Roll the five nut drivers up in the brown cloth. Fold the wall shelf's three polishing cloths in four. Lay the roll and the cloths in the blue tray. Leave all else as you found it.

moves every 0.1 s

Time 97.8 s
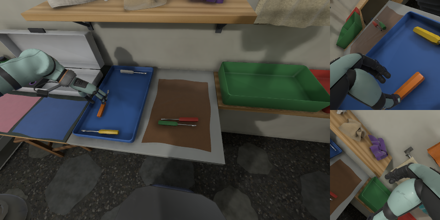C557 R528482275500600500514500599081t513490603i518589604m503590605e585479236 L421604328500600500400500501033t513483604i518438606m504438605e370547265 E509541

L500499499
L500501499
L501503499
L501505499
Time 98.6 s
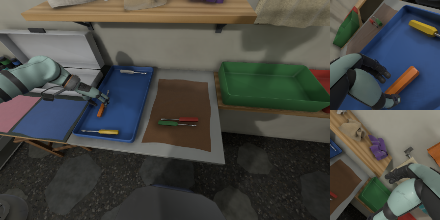C557 R528482275500600500514500599081t513490603i518589604m503590605e585479236 L420611328500600500400500502033t513483604i518438606m504438605e371550266 E509541

L501509499
L501506499
L500503499
L500501499
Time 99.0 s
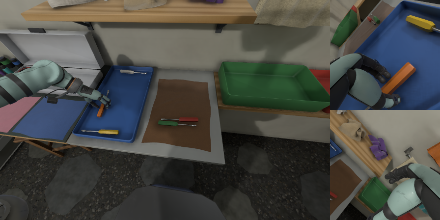C557 R528482275500600500514500599081t513490603i518589604m503590605e585479236 L420614328500600500400500502033t513483604i518438606m504438605e371552266 E509541

hold
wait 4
L501498499
L502498499
hold
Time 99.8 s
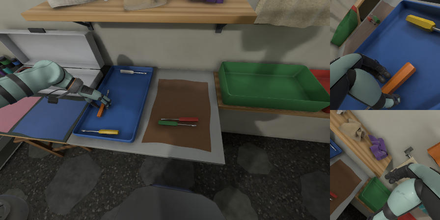C557 R528482275500600500514500599081t513490603i518589604m503590605e585479236 L421614328500600500400500502033t513483604i518438606m504438605e371552266 E509541

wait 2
Lt500495500i499506500m500504500
hold
Lt500495500i500507500m500505500
Lt500496500i500507500m500505500
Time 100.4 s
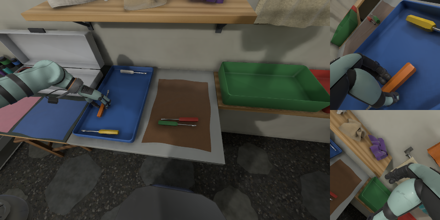C557 R528482275500600500514500599081t513490603i518589604m503590605e585479236 L421614328500600500400500502024t513479604i518444606m504442605e371552266 E509541

Lt500496500i500506500m500504500
Lt500496500i500507499m500505500
Lt500501500i500502499m500505500
Lm500505500
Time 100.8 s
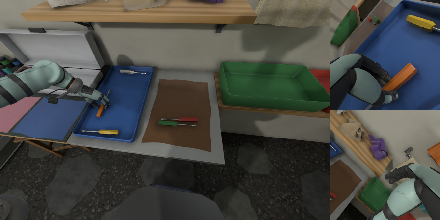C557 R528482275500600500514500599081t513490603i518589604m503590605e585479236 L421614328500600500400500502017t513477605i518449606m504447605e371552266 E509541

Lm500505500
Lt501491498i500505499m500500499
Lt502479494i499512496m500503498
Lt503470488i499517493m500506496
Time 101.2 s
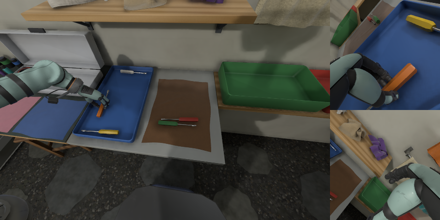C557 R528482275500600500514500599081t513490603i518589604m503590605e585479236 L421614328500600500400500502015t513476604i518450605m504449605e371552266 E509541

Lt503470488i499519492m500509496
Li499520491
Lt503472488m500510496
hold
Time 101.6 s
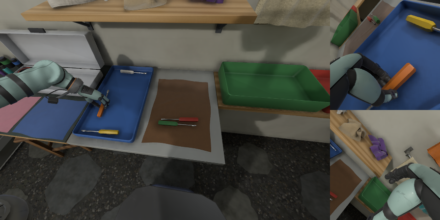C557 R528482275500600500514500599081t513490603i518589604m503590605e585479236 L421614328500600500400500502013t512475604i516450605m503449605e371552266 E509541

hold
L501489498
L501480498501499499500
L503475497501497499500
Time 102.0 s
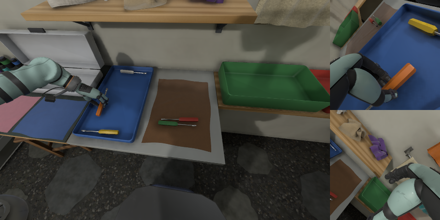C557 R528482275500600500514500599081t513490603i518589604m503590605e585479236 L421611328500600500400500502013t513475604i516450605m503449605e371550265 E509541

L506474496500495500500
L510480496500492500500
L514488495500488500500
L519492492500485500500
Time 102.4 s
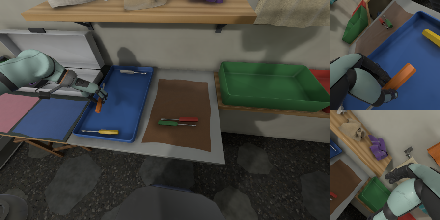C557 R528482275500600500514500599081t513490603i518589604m503590605e585479236 L425602327500600500401500489013t513475604i516450605m503449605e370544263 E509541

L525493490500485500500
L530493489500485499500
L534494489500486499500
L536494488500486500500
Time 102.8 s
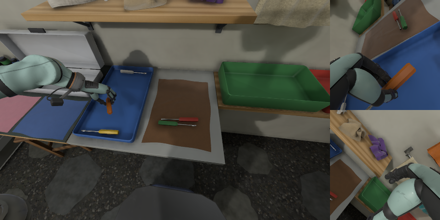C557 R528482275500600500514500599081t513490603i518589604m503590605e585479236 L435600323500600500405500469013t513475604i516450605m503449605e370541262 E509541

L538495487500485500500
L540496486500485499500e507506516
L540496487500485499500
L540497487500485500500
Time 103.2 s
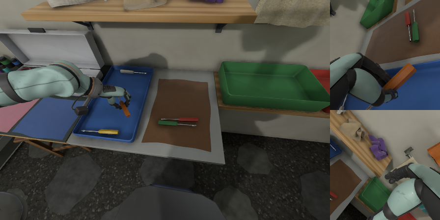C557 R528482275500600500514500599081t513490603i518589604m503590605e585479236 L452599318500600500414500448013t513475604i516450605m503449605e372544268 E509541

L539497487500485500500
L537497488500485499500
L537498488500485499500t502473488
L539499487500485499500
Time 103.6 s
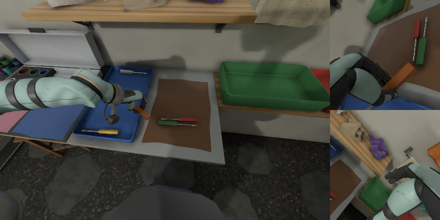C557 R528482275500600500514500599081t513490603i518589604m503590605e585479236 L469598312500600500428500431013t513475604i516450605m503449605e382552282 E509541

L542499487500485500500
L544499486500485500500
L545500485500485500500
L544501485500485500500
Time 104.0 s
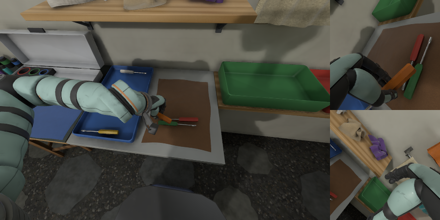C557 R528482275500600500514500599081t513490603i518589604m503590605e585479236 L490599306500600500448500415013t512475604i516450605m503449605e405557300 E509541

L542502486500485499500
L538503488500485499500
L533503489500485500500
L525504491500485500500
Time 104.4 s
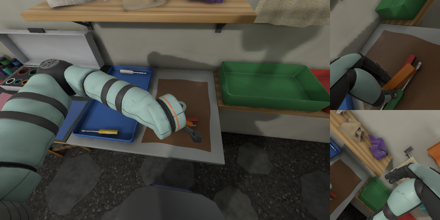C557 R528482274500600500514500599081t513490603i518589604m503590605e584479236 L507601301500600500469500405013t512475604i516450605m503449605e431554308 E509541

L518506494501486499500
L509511496500489499500
L503515498499493499500
L500517499500497499500
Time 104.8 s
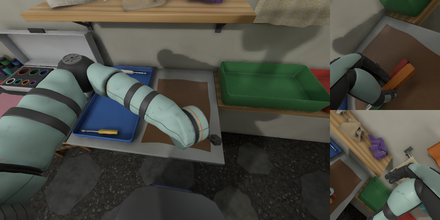C557 R528482274500600500514500599081t513490603i518589604m503590605e584479236 L513606300500600500485500401013t512475604i516450605m503449605e442553308 E509541

L499517499500499500500
L499510499
hold
hold
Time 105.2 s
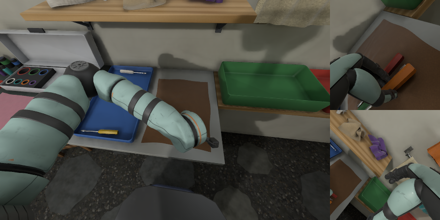C557 R528482274500600500514500599081t513490603i518589604m503590605e584479236 L513611300500600500486500401013t512475604i516450605m503449605e443557308 E509541

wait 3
L499498499
hold
L499499499
L499499499t502473489i500521490m501510495
hold
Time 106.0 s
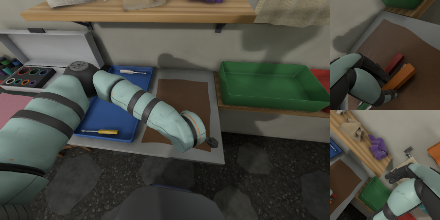C557 R528482274500600500514500599081t513490603i518589604m503590605e584479236 L512611300500600500486500401013t512475604i517450605m503449605e442557308 E509541

L500498499500499500500
L500499499500497500500
L500500499500496500500
hold
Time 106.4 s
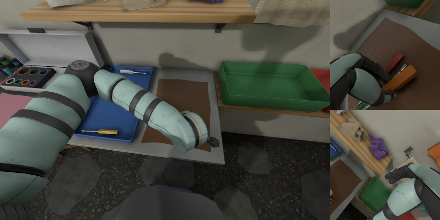C557 R528482274500600500514500599081t513490603i518589604m503590605e584479236 L512612300500600500489500401013t511475604i518451605m504449605e444556308 E509541

L499499499
hold
hold
Lt503478493i499515494m500507497
Lt501492498i500505498m500503499
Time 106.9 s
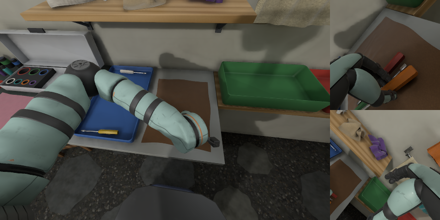C557 R528482274500600500514500599081t513490603i518589604m503590605e584479236 L512612300500600500490500400013t510476604i518451605m504449605e444556308 E509541

Lt500501500i500499500m500499500
Li500498500
Lt500501500i500498500m500498500
Lt500501500i500498500m500498500
